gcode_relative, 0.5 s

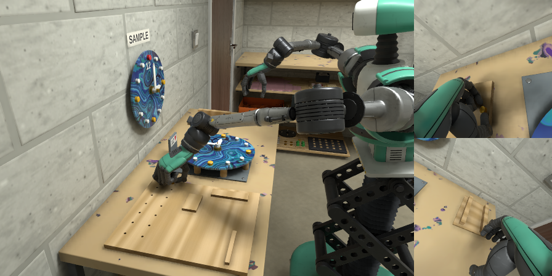R 469 -214 156, -1 0 -100, 96 -27 -1, 60, tips 15 9 124, 21 84 126, 4 85 125, -12 85 121, -28 87 109. L 648 316 7, 0 1 -100, -86 -51 0, 8, tips 17 -30 106, 18 -63 107, 6 -44 74, -10 -40 66, -21 -39 60. Base. Camera 349 1050 528, 23 -88 -42, -97 -25 0

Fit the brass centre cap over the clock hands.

T1 G91 G1 X0.0 Y0.0 Z0.0 A0.0 B0.0 C0.0 S60.0
T2 G91 G1 X-0.3 Y-0.2 Z0.6 A0.0 B0.0 C0.0 S1.2
T2 M100 (thumb) -0.1 -4.2 -0.2
T2 M100 (index) 0.5 6.3 -0.3
